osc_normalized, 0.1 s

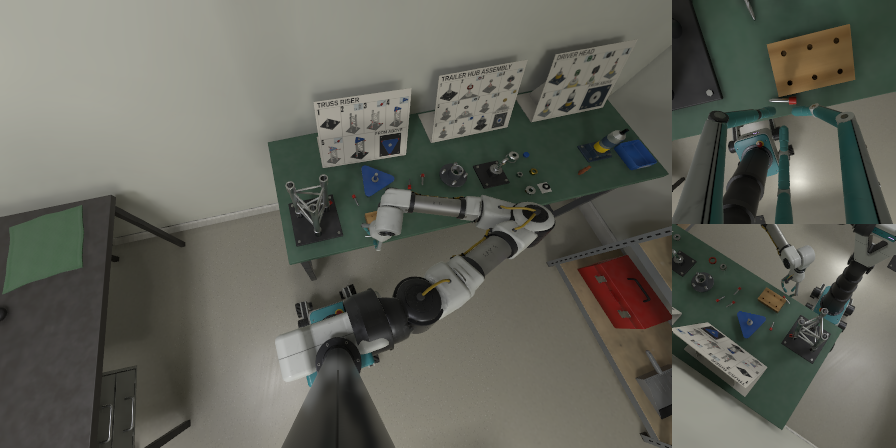R 318 -277 872, 17 -5 -98, -73 -68 -9, 28, tips 0 -21 200, 18 10 199, -18 10 199. Base. Camera 52 -27 1867, 34 -11 -93, -31 -95 0

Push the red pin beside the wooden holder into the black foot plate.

[0.000, 0.000, 0.000, 0.000, 0.000, 0.000, 0.68, 0.000, 0.000, 0.000, 0.000, 0.000, 0.000, 0.000, 0.000, 0.000, 0.000, 0.000, 0.000]
